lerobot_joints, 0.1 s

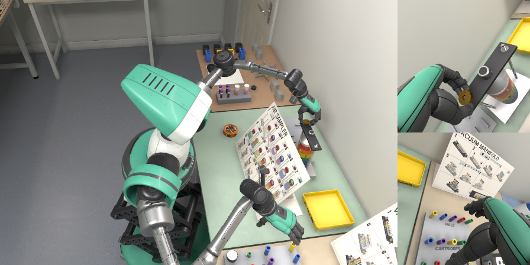R joints 87 60 -46 122 -110 101 -129, 475 -213 248, 0 0 -100, 100 0 0, 96, tips 15 -12 123, 21 106 124, 4 106 125, -13 107 122, -28 104 102. L joints 139 70 -116 100 89 -67 25, 557 345 218, -2 1 -100, -100 7 2, 21, tips 16 -30 124, 24 -67 125, 5 -66 125, -10 -41 57, -22 -41 52. Torso joints 216. Base. Camera 336 -745 1188, -16 67 -72, 97 25 2
{"right_j1.pos": 86.6, "right_j2.pos": 59.8, "right_j3.pos": -46.0, "right_j4.pos": 121.8, "right_j5.pos": -109.8, "right_j6.pos": 100.8, "right_j7.pos": -128.9, "right_grip.pos": 100, "right_thumb_x.pos": 14.9, "right_thumb_y.pos": -12.0, "right_thumb_z.pos": 123.1, "right_index_x.pos": 21.1, "right_index_y.pos": 105.6, "right_index_z.pos": 124.2, "right_middle_x.pos": 4.0, "right_middle_y.pos": 106.3, "right_middle_z.pos": 125.3, "right_ring_x.pos": -12.5, "right_ring_y.pos": 106.7, "right_ring_z.pos": 121.6, "right_little_x.pos": -28.1, "right_little_y.pos": 104.4, "right_little_z.pos": 102.2, "left_j1.pos": 139.1, "left_j2.pos": 70.3, "left_j3.pos": -116.0, "left_j4.pos": 99.6, "left_j5.pos": 89.3, "left_j6.pos": -67.0, "left_j7.pos": 25.4, "left_grip.pos": 22, "left_thumb_x.pos": 16.3, "left_thumb_y.pos": -30.1, "left_thumb_z.pos": 123.7, "left_index_x.pos": 23.6, "left_index_y.pos": -66.6, "left_index_z.pos": 125.2, "left_middle_x.pos": 5.1, "left_middle_y.pos": -65.8, "left_middle_z.pos": 124.7, "left_ring_x.pos": -9.6, "left_ring_y.pos": -41.5, "left_ring_z.pos": 56.9, "left_little_x.pos": -21.6, "left_little_y.pos": -41.2, "left_little_z.pos": 51.7, "t1.pos": 216.4, "forward.pos": 0.0, "left.pos": 0.0, "turn_left.pos": 0.0}

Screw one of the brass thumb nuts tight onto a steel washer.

{"right_j1.pos": 86.7, "right_j2.pos": 59.9, "right_j3.pos": -45.9, "right_j4.pos": 121.8, "right_j5.pos": -109.7, "right_j6.pos": 100.8, "right_j7.pos": -129.0, "right_grip.pos": 100, "right_thumb_x.pos": 14.9, "right_thumb_y.pos": -12.0, "right_thumb_z.pos": 123.1, "right_index_x.pos": 21.1, "right_index_y.pos": 105.6, "right_index_z.pos": 124.3, "right_middle_x.pos": 3.9, "right_middle_y.pos": 106.3, "right_middle_z.pos": 125.3, "right_ring_x.pos": -12.6, "right_ring_y.pos": 106.7, "right_ring_z.pos": 121.6, "right_little_x.pos": -28.1, "right_little_y.pos": 104.3, "right_little_z.pos": 102.2, "left_j1.pos": 135.0, "left_j2.pos": 70.4, "left_j3.pos": -112.9, "left_j4.pos": 91.3, "left_j5.pos": 107.7, "left_j6.pos": -65.1, "left_j7.pos": -9.8, "left_grip.pos": 7, "left_thumb_x.pos": 16.9, "left_thumb_y.pos": -51.0, "left_thumb_z.pos": 116.4, "left_index_x.pos": 22.0, "left_index_y.pos": -54.6, "left_index_z.pos": 121.9, "left_middle_x.pos": 5.5, "left_middle_y.pos": -55.1, "left_middle_z.pos": 121.1, "left_ring_x.pos": -10.1, "left_ring_y.pos": -41.9, "left_ring_z.pos": 56.5, "left_little_x.pos": -21.2, "left_little_y.pos": -41.1, "left_little_z.pos": 51.9, "t1.pos": 216.0, "forward.pos": -0.1, "left.pos": -0.1, "turn_left.pos": 0.0}
